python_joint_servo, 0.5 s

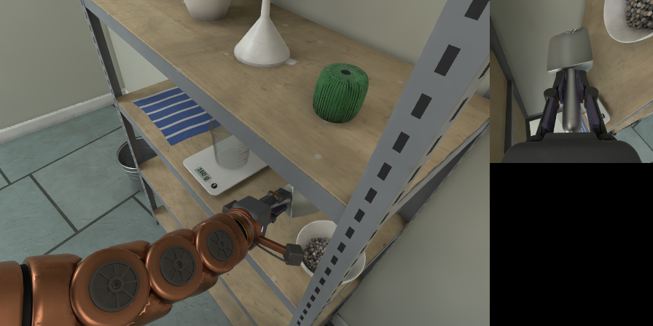R joints 62 7 14 26 80 7 141, 410 -584 191, 76 -51 -40, -40 11 -91, 18. Torso joints 478. Camera 56 -535 665, 69 5 -73, 10 -99 4
arm.servo_j([1.085, 0.124, 0.237, 0.450, 1.405, 0.122, 2.468])
arm.gripper.move(0.018)
torso.move(0.478)

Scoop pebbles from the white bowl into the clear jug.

arm.servo_j([0.995, 0.108, 0.375, 0.457, 1.511, 0.058, 2.502])
arm.gripper.move(0.000)
